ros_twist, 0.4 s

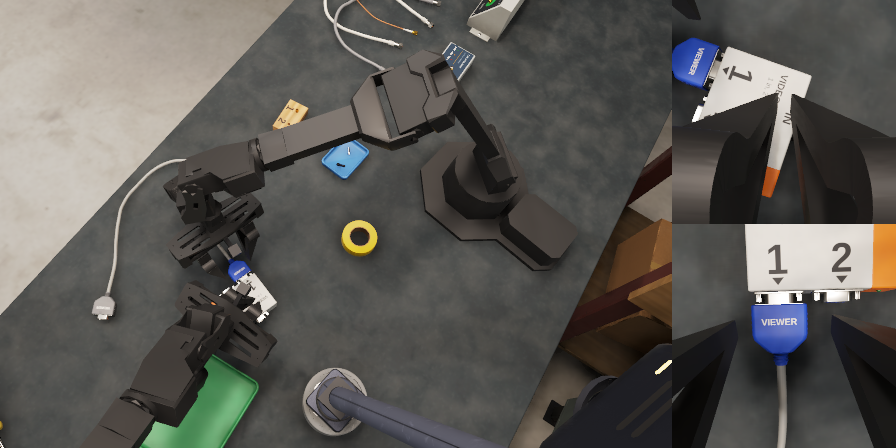R 270 -47 871, -35 6 -93, 13 99 1, 48. L 192 -13 893, 6 -55 -83, -99 -12 1, 7. Camera 12 109 1763, 19 -34 -92, -74 -67 9

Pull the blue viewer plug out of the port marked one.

right_twist: {linear: {x: -0.013, y: -0.010, z: -0.042}, angular: {x: -0.03, y: -0.03, z: -0.04}}
right_gripper: {position: 0.048}
left_twist: {linear: {x: 0.009, y: -0.047, z: -0.056}, angular: {x: 0.02, y: 0.03, z: -0.01}}
left_gripper: {position: 0.000}
